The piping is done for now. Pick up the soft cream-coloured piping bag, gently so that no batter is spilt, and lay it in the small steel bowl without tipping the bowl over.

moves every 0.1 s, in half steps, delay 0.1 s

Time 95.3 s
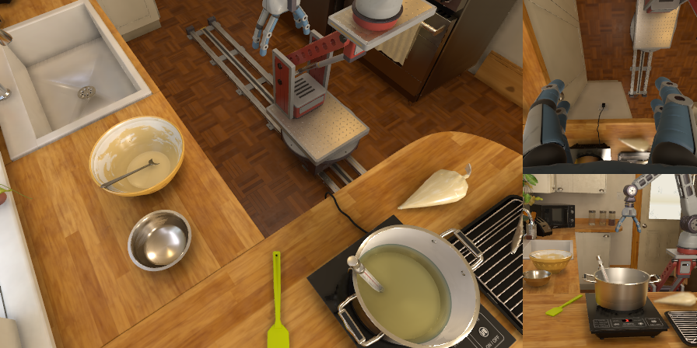C559 R503646447500600501583499556126t518426647i518574647m482574647r482426647e564533500

hold
R510502492500504500500t500504500i500496500m500496500r500504500
R523506482500512500500t500504501i500493502m500493502r500507502
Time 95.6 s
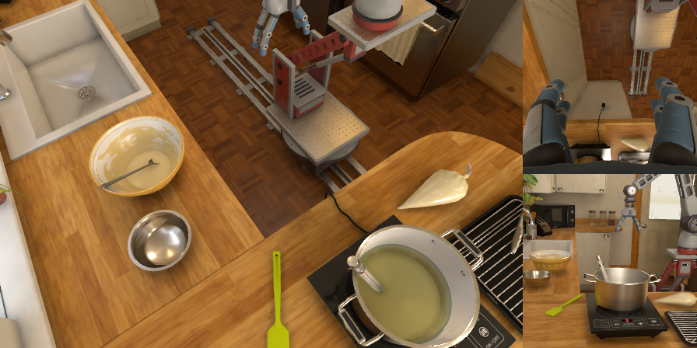C559 R504646447500600501584499555126t518427647i518573647m482573647r482427647e564533499

R542512470500520500500t500513504i500480505m500480505r500520505
R555514460500528500500t500501499i500500499m500500499r500500499
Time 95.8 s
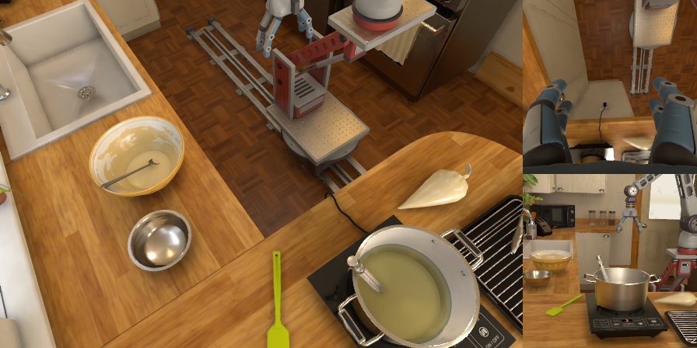C559 R508647444500600501587499549118t518432648i518566649m482566649r482434649e565533498

R568518449500532500500t500505501i500493501m500493501r500508501
R577520441497534499500t500494498i500509497m500509497r500491497
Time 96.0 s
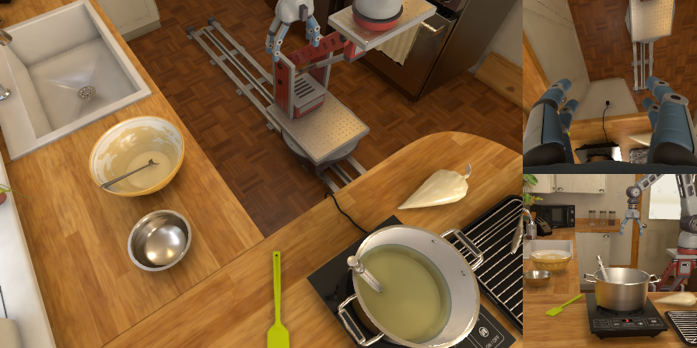C559 R513649440500600502591499541113t518434648i518563649m482563649r482437649e566533498

R585522438497534499500t500496499
R587522437499534498500
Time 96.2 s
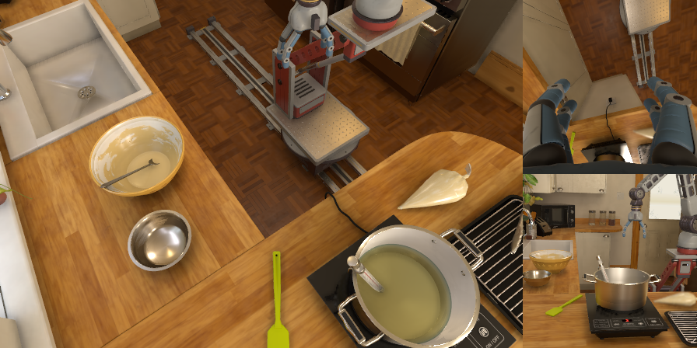C559 R521651433500600501596500529117t518432648i518565648m482565648r482435648e568533495

R586524435499534498500
R586522435499534498500
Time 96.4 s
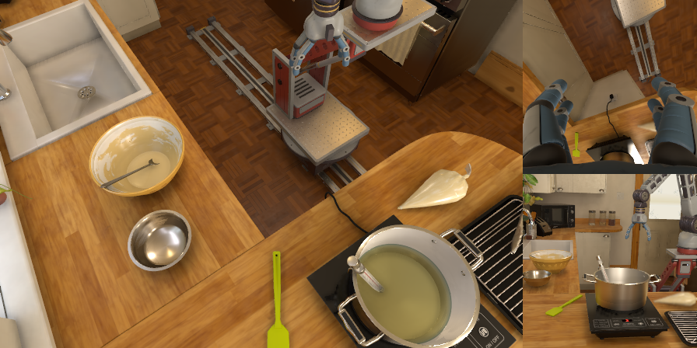C559 R531653427500600501599500517123t518430647i518569647m482569647r482431647e570534492

R587522437499534498500
R584522436499534498500
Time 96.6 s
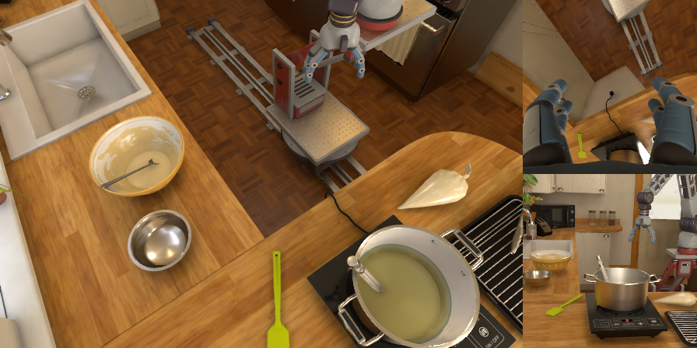C559 R542656418500600501600500502124t518430647i518569647m482569647r482431647e573535486

R584522436497534499500
R586522435497534499500
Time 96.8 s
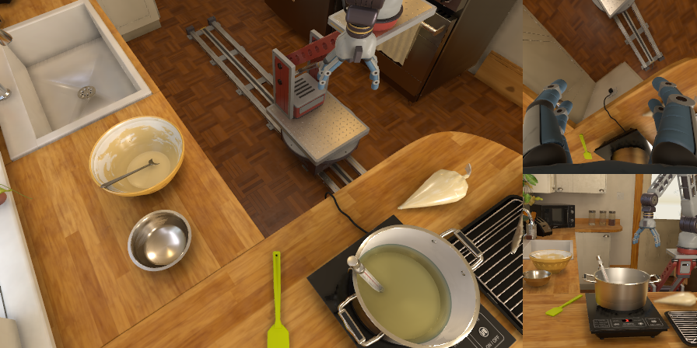C559 R549658413500600501600500492124t518430647i518569647m482569647r482431647e574536483

R587522437499534498500
R587522437499534498500
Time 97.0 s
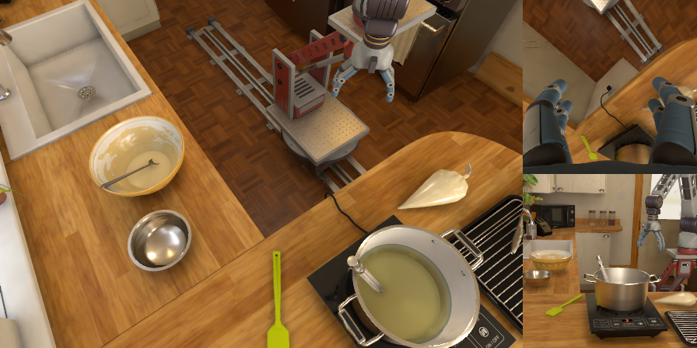C559 R560661404500600501597500477124t518430647i518570647m482569647r482430647e578539476

R587524437499534498500
R584522436497534499500
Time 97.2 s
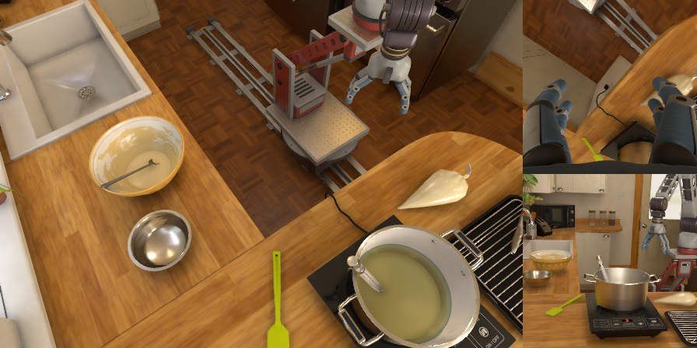C559 R570664398500600501594500465124t518430647i518570647m482570647r482430647e581541470

R584522436498534501500
R587522437500534500500
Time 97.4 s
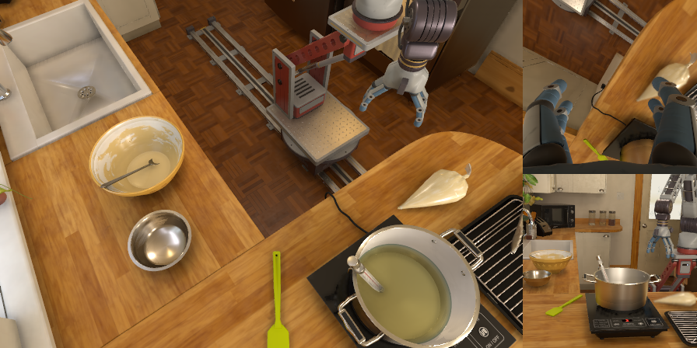C559 R578666391500600500588500453124t518430647i518570647m482570647r482430647e585544465

R586526435499534498500
R583528438499534498500
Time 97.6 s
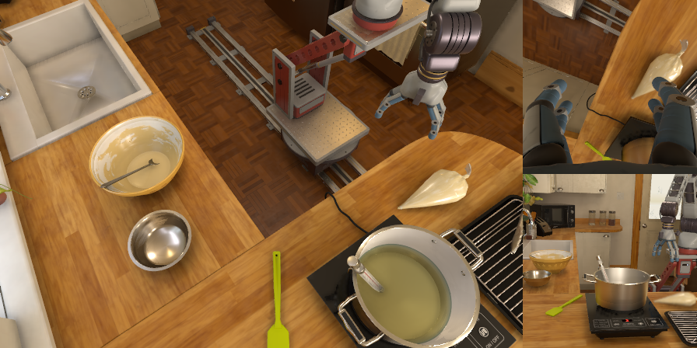C559 R588669384500600501582500442124t518430647i518570647m482570647r482430647e589548459

R583530438499532498500
R583534438499532498500
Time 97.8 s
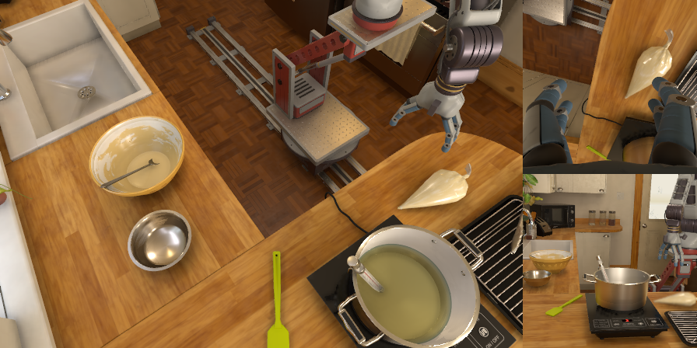C559 R594671379500600501576501435124t518430647i518570647m482570647r482430647e591550456

R579540440497534499500
R576546443497534499500
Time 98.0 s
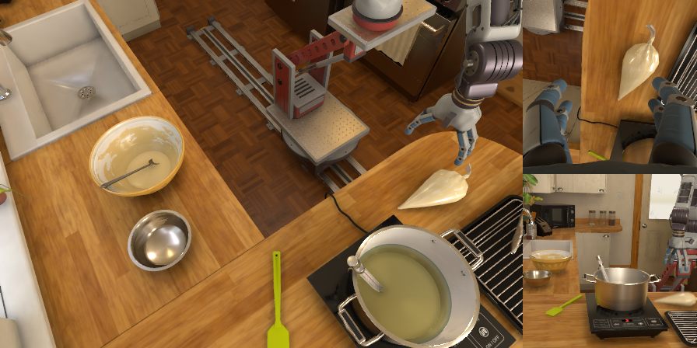C559 R605676371500600500565500424124t518430647i518570647m482570647r482430647e597558448

R567548451499534498500
R553546461500534500500
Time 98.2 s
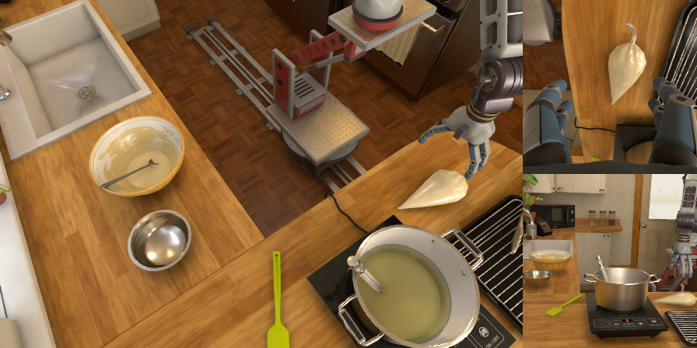C559 R611680367500600500558500418124t518430647i518570647m482570647r482430647e600561445

R536538472500530500500
R525530481499522498500
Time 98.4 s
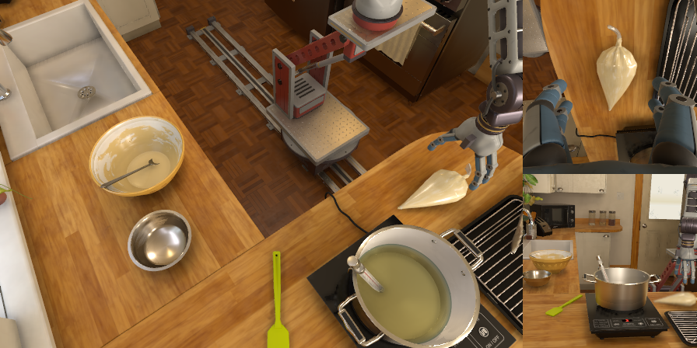C559 R617686362500600501545501411124t518430647i518570647m482570647r482430647e604569439

R513518488497514499500
hold
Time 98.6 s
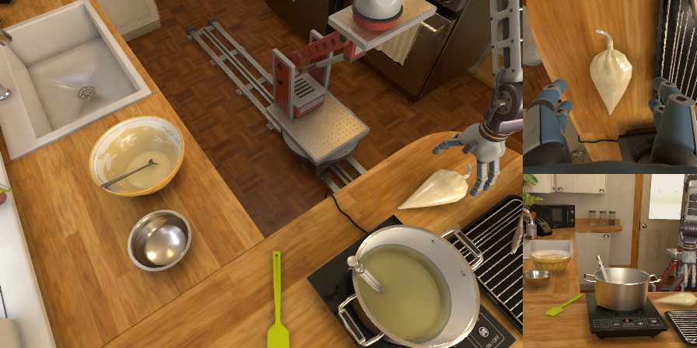C559 R618688361500600500540500408124t518430647i518570647m482570647r482430647e605571438

hold
hold
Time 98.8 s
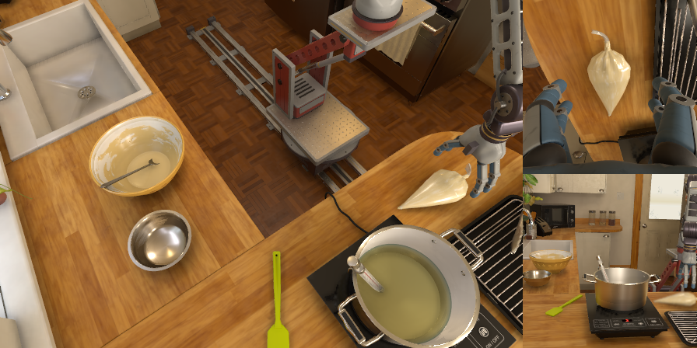C559 R618688361500600500539500408124t518430647i518570647m482570647r482430647e605571438

R500502500
R497514499
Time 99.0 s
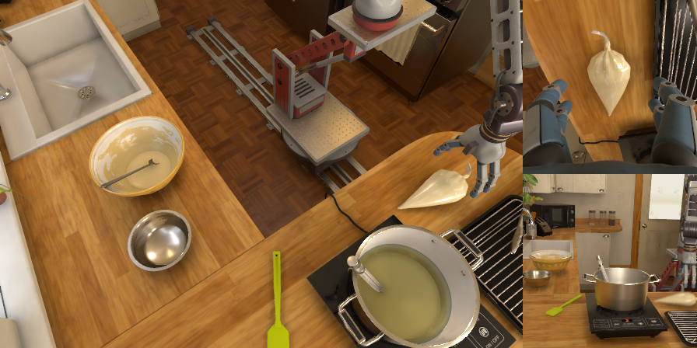C559 R618688361500600500540500408124t518430647i518570647m482570647r482430647e605571438

R494530496
R493546492
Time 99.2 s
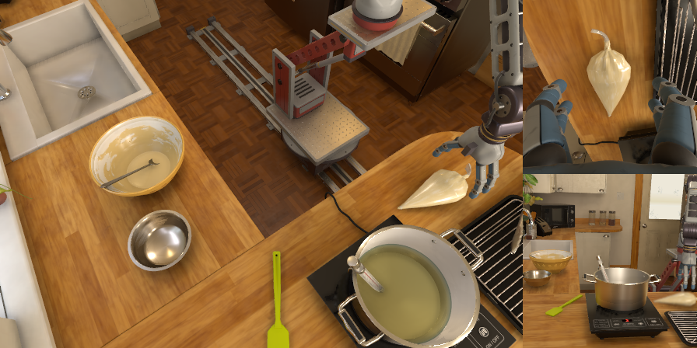C559 R618690361500600500540500408124t518430647i518570647m482570647r482430647e605571437

R493556492502498499500
R493568494
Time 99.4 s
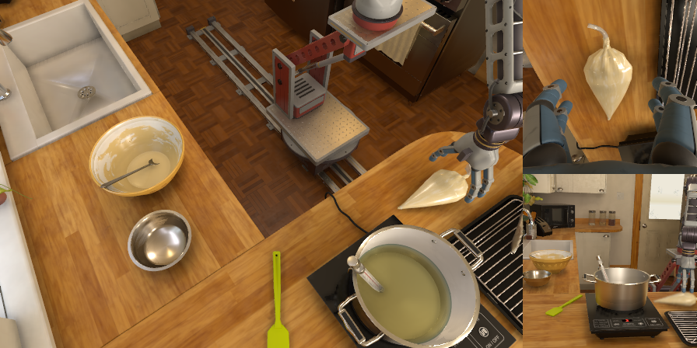C559 R617695360500600500540500408124t518430647i518570647m482570647r482430647e605574435

R494572496t500502500i500499500m500499500r500501500
R497564497t500506500i500496500m500496500r500504500
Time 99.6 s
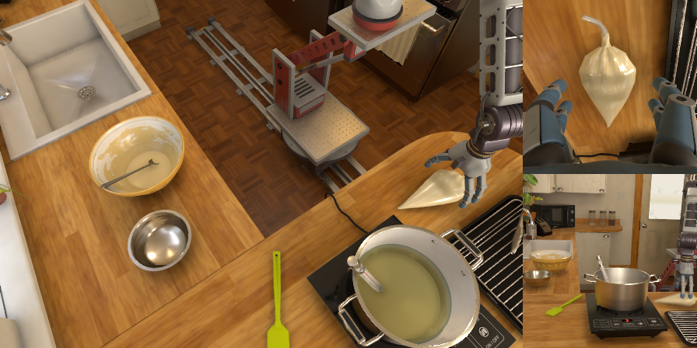C559 R617705359500600501540501409123t518430647i518569647m482569647r482431647e605581431

R499552498i500492500m500493500r500508500
R500536500i500496499m500496499r500504499
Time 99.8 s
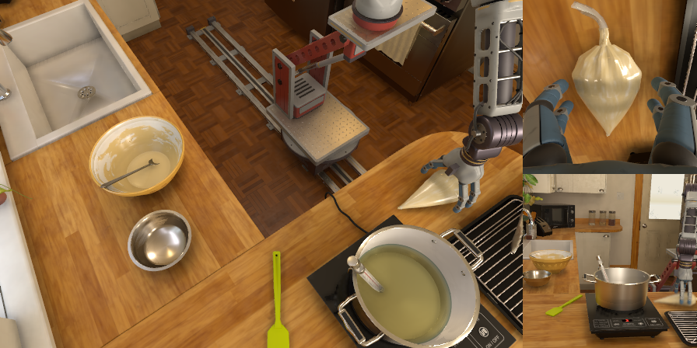C559 R616709359500600501540501409117t518434647i518567647m482567647r482433647e605583430

R501524502t500502499i500497499m500497499r500503499
R500510500t500502500i500497500m500497500r500503500
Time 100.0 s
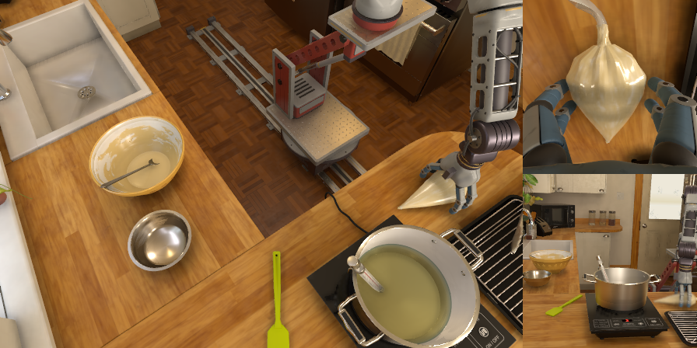C559 R616713359500600501540500409111t518436647i518563647m482563647r482437647e605586428

Rt500502500i500497500m500497500r500503500
R500500500i500498500m500498500r500502500
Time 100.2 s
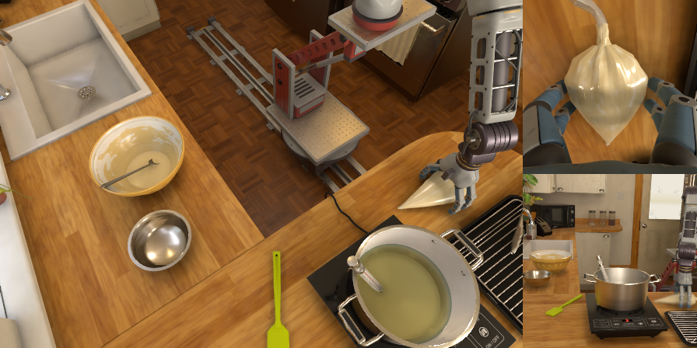C559 R616714359500600501540500409108t518437647i518561647m482562647r482439647e605587428

Rt500506501i500490501m500490501r500510501
Rt500501500i500499500m500499500r500501500
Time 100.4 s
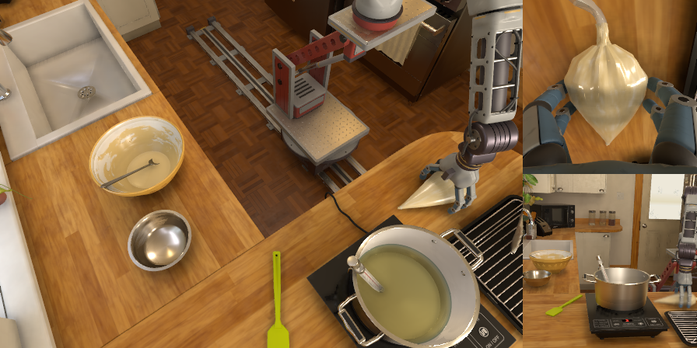C559 R616714359500600500540500409103t518439647i518558647m482559647r482442647e605587428

Rt500503500i500497500m500497500r500503500
Rt500505499i500496499m500496499r500504499
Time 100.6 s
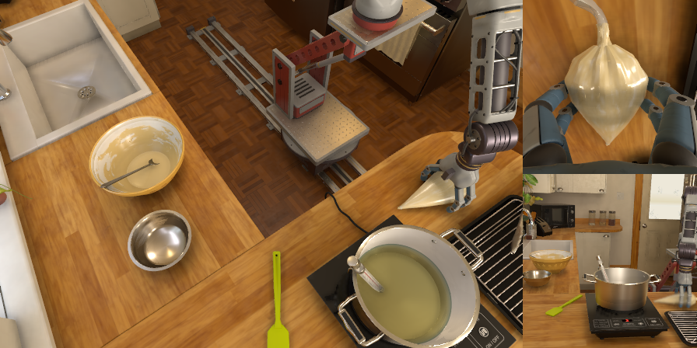C559 R616714359500600500540500409100t518440647i518557647m482557647r482443647e605587428

Rt500509500i500492500m500492500r500508500
Rt500511500i500490500m500490500r500510500
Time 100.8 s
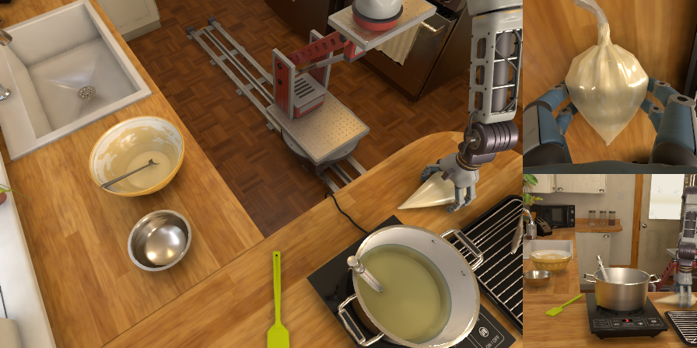C559 R616714359500600501540500409094t518443647i518554647m482554647r482446647e605587428

Rt500510500i500490500m500489500r500510500
Rt500509500i500495500m500495500r500505500
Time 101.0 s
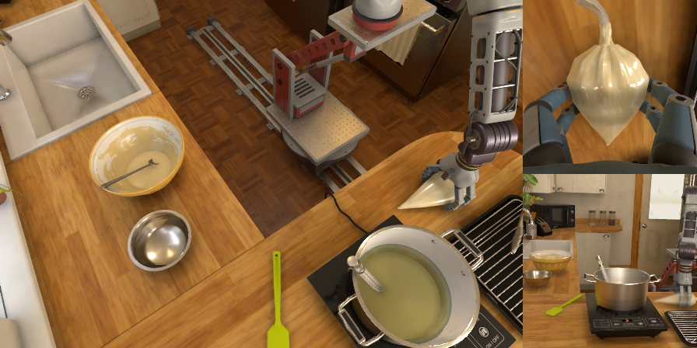C559 R616714359500600501540500409084t518449647i518549647m482547647r482453647e605587428

Rt500496500i500495500m500495500r500505500
Ri500495500
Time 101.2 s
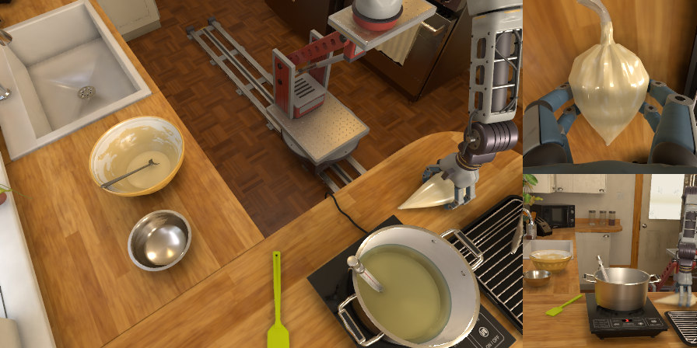C559 R616714359500600501540500409083t518449647i518548647m482546647r482454647e605587428

hold
Ri500495500r500504500
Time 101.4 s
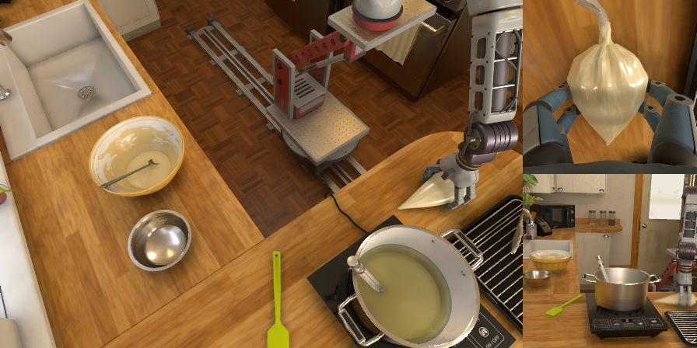C559 R616713359500600500540500409087t518445646i518548647m482544647r482454647e605587428

Ri500495500
Rt500510500i500494500m500494500r500506500
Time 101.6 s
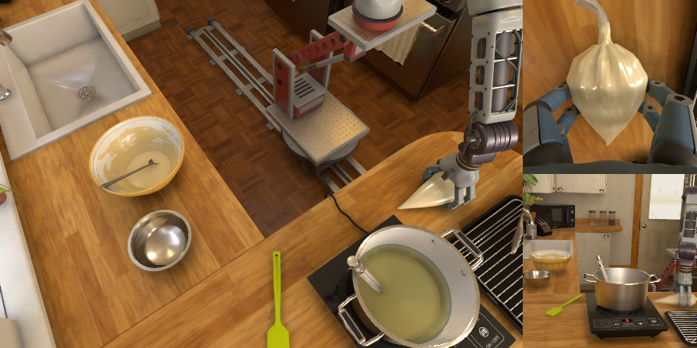C559 R616713359500600500540500409087t518444646i518547647m482544647r482454647e605587428

Rt500513500i500490500m500490499r500510499
Rt500512500
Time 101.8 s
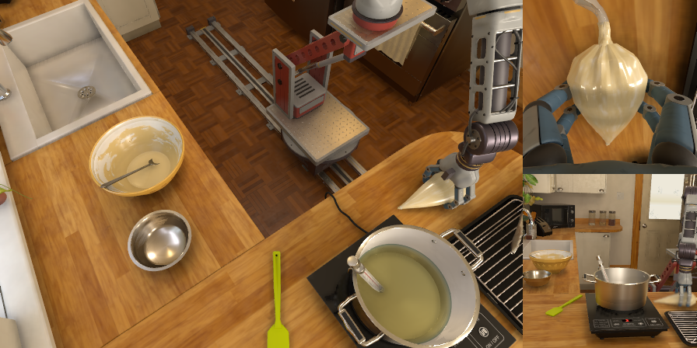C559 R616714359500600500540500409082t518448646i518546647m482543647r482455647e605587428

R500492500t500509500i500490499m500491499r500509499
R500484500t500508500i500490499m500491499r500508500
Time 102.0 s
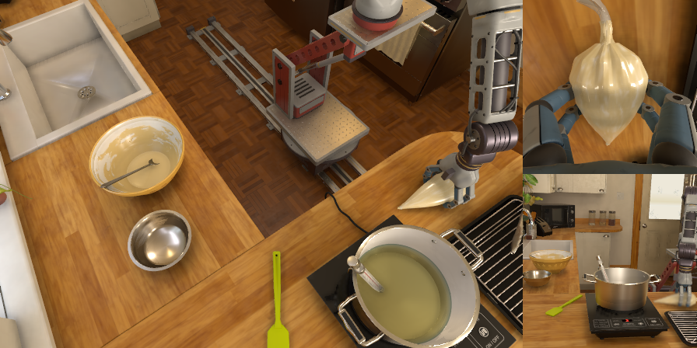C559 R616713359500600501540500409075t518452646i518543647m482540646r482459646e605586428

R500470500498500505500t500508500r500508500
R498456501496500510500t500508500i500490500m500491500r500508500
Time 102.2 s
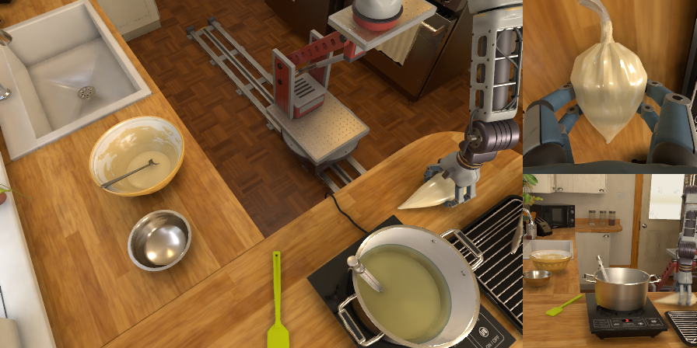C559 R616712359500600501540500409073t518453647i518542646m482539646r482460646e605586429

R497442503492500518500m500491499r500508499
R491432506488500524500t500508499i500490499m500491499r500508499
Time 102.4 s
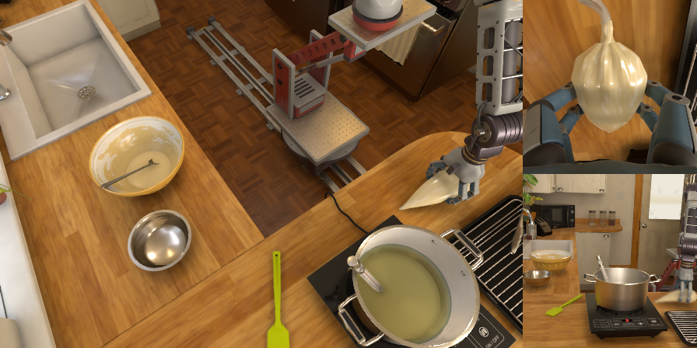C559 R616705359493600497540500408070t518455647i518541647m482538647r482461647e607580432

R487420510485500532500m500491499r500508499
R479414511484502535500t500508500i500490499m500491499r500508499
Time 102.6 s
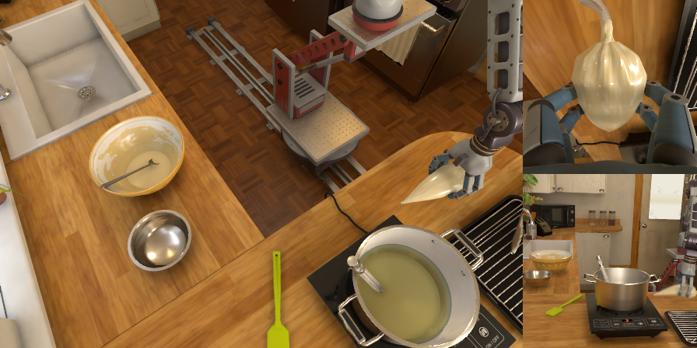C559 R614697360482598492540500409068t518456646i518540647m482537647r482462646e609574436

R479416511485502536500i500490499m500490499r500509499
R477424512485502536500t500508500
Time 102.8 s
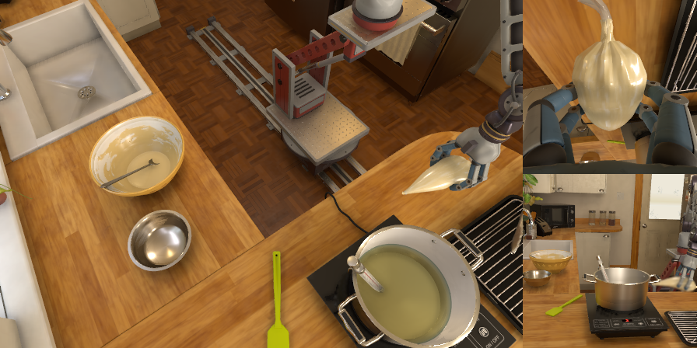C559 R612690361473595488540499408067t518457646i518540647m482537647r482463646e610571439

R479438513485500536500i500490499
R481450512485500536500i500490499r500508499
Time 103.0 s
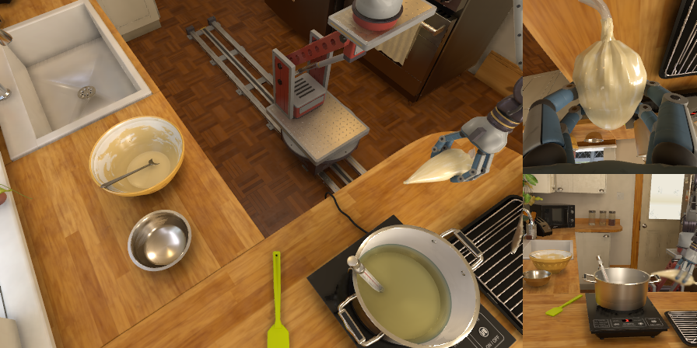C559 R608681362458589481540499408065t518458647i518539647m482536647r482464646e614565444

R486460508489500531500t500507499i500490499m500491498r500508499
R491470504491500521500t500507499i500490499r500508499
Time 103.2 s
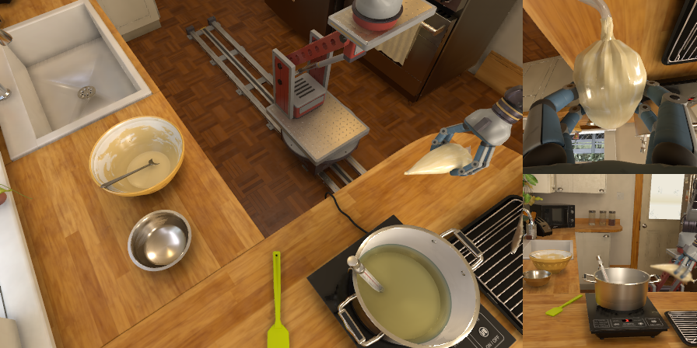C559 R607678363450583478540499408064t518458647i518539647m482535647r482464646e615565446

R494482502494500513500m500491499r500508499
Rt500507500i500490499m500491499r500508499
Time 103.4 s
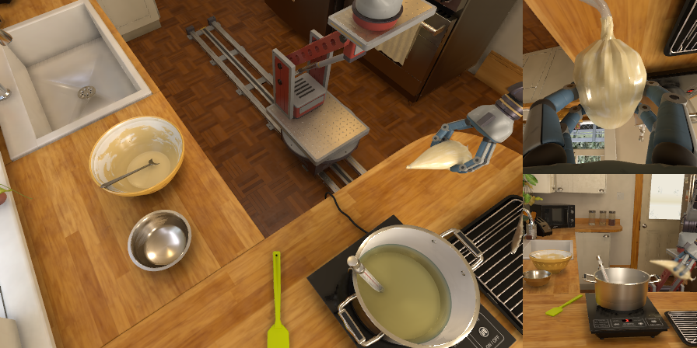C559 R605675363444579475540499408063t519459646i518538647m482534646r482465647e616564447

Rr500508499
Rt500507500i500490499r500508499
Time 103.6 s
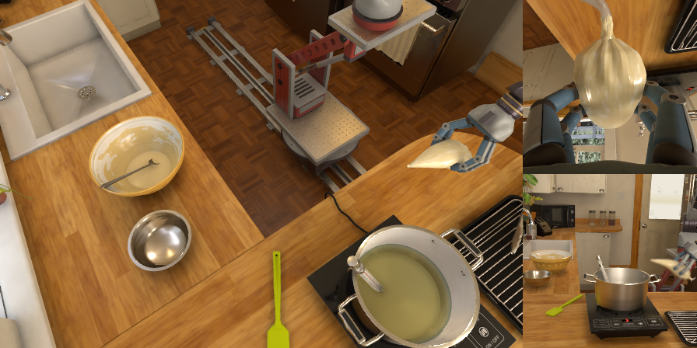C559 R605675363443578475540500408062t519459647i518537647m482534646r482465647e617564447

Rt500507499m500491498
Rt500507499r500508499 B500500499
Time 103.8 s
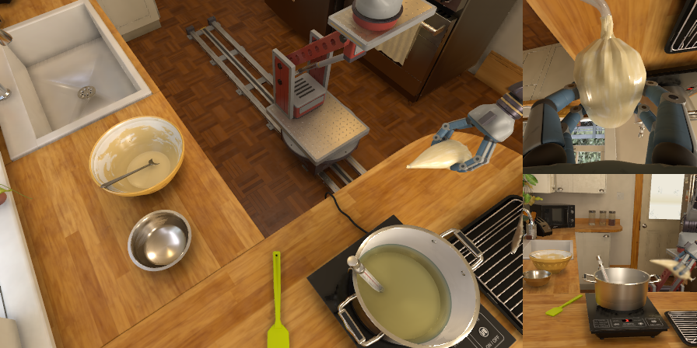C559 R605675363443578475540500408061t519460647i518537647m482533646r482466647e617564447

Rt500507499i500490498 B502500492
R500498500t500507499r500509498 B505500482
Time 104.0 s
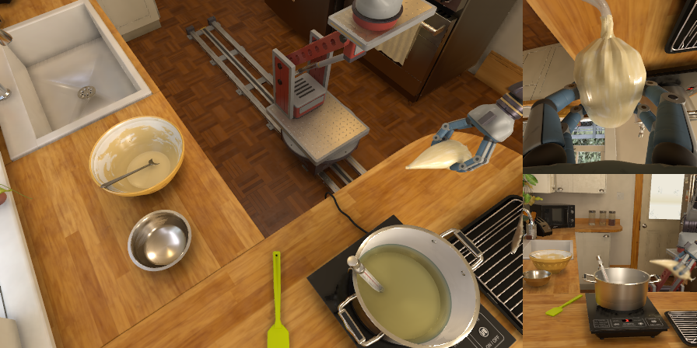C559 R605675363443578475540500408060t519461647i518536647m482533646r482466647e617564447

Rm500491499 B508500470
B510500458
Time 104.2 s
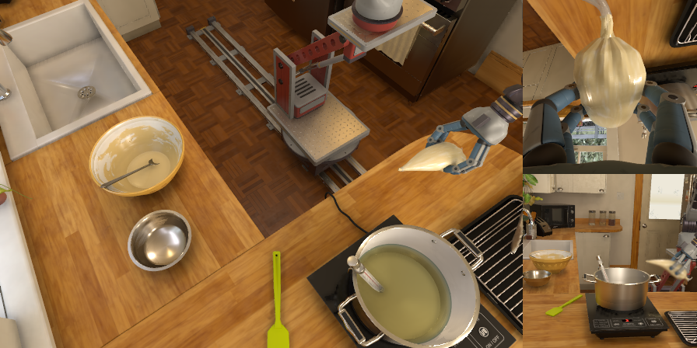C559 R599675361442578477537500407058t519461646i518535646m482532646r482467646e615564445

Rt500507499r500508499 B513501448
Ri500490499 B515502439
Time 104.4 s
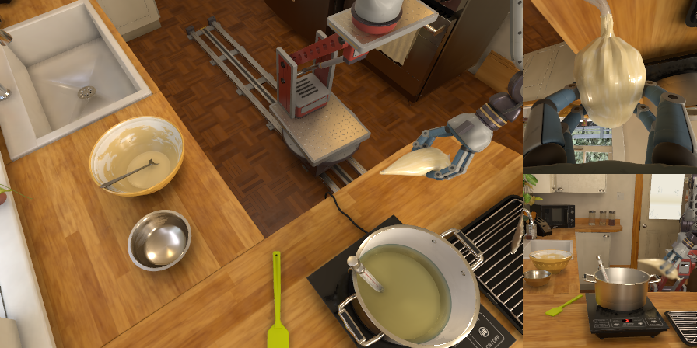C559 R584675356441578482528500404058t519462646i518535646m482532646r482468646e605564438

B518502433
B519503427
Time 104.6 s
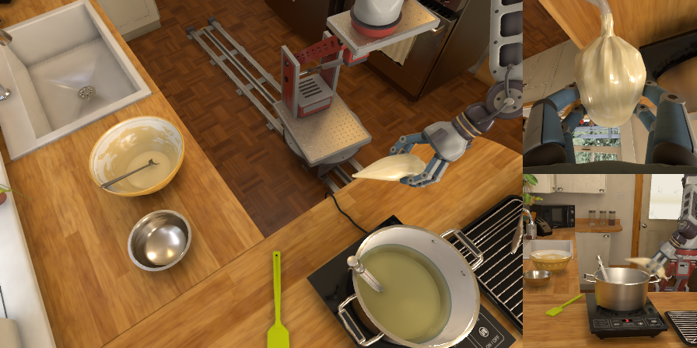C559 R566675352439578488519500402057t519462646i518534647m482531646r482468646e596564432

Ri500492499r500507499 B520504423
Rt500506500i500493499m500493499r500506499 B520505420
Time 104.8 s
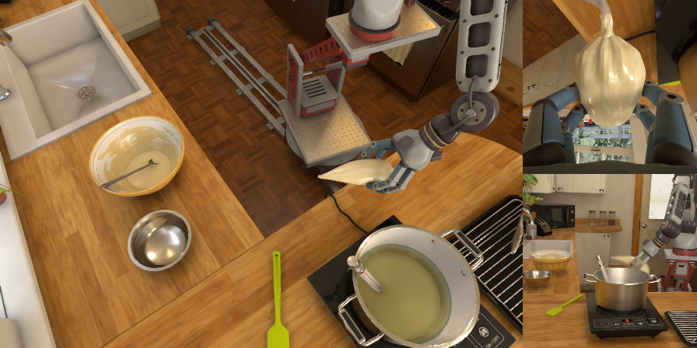C559 R551675351438579493511500401056t519462646i518534647m482531646r482468646e590564429

Rt500505500i500494499m500494499r500505499 B520507420
Rt500504500i500495499m500495499r500504499 B519508421
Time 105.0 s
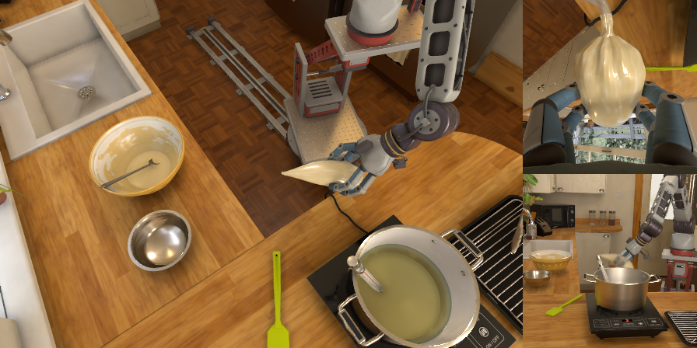C559 R530675351438579501499500400056t519462646i518534647m482531646r482468646e578564423

Rm500496500r500503500 B517509425
Rt500503500i500496500 B516509430
